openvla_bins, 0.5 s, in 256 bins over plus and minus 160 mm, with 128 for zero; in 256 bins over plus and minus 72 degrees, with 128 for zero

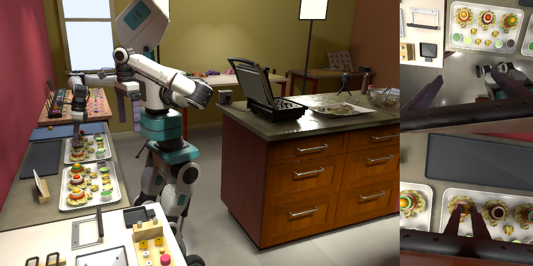R -610 47 1508, -20 94 28, -32 -33 89, 25. L -269 -34 1180, 0 94 34, -57 -28 77, 128. Base. Camera 648, 0 -94 -34

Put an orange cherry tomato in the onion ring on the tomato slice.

135 133 125 128 128 128 48 128 128 128 128 128 128 255 128 128 128
